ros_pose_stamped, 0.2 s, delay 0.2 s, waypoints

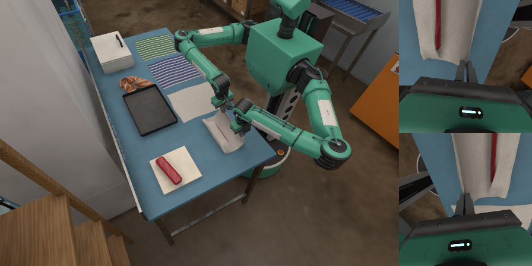R 413 48 79, -16 0 -99, 99 0 -16, 2. L 416 234 80, -16 -1 -99, -99 1 16, 6. Base. Camera 908 715 967, -27 -53 -80, -88 47 -1
right_pose: {position: {x: 0.4134, y: 0.0481, z: 0.0793}, orientation: {x: -0.703, y: -0.706, z: 0.058, w: 0.059}}
right_gripper: {position: 0.0021}
left_pose: {position: {x: 0.4161, y: 0.2344, z: 0.0796}, orientation: {x: 0.703, y: -0.707, z: -0.055, w: 0.061}}
left_gripper: {position: 0.0063}
base: {forward: 0.0000, left: 0.0000, turn_left: 0.000}

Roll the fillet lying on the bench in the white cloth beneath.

right_pose: {position: {x: 0.4425, y: 0.0496, z: 0.0993}, orientation: {x: -0.701, y: -0.703, z: 0.084, w: 0.083}}
right_gripper: {position: 0.0051}
left_pose: {position: {x: 0.4453, y: 0.2359, z: 0.0996}, orientation: {x: 0.700, y: -0.704, z: -0.079, w: 0.088}}
left_gripper: {position: 0.0060}
base: {forward: 0.0000, left: -0.0003, turn_left: 0.000}
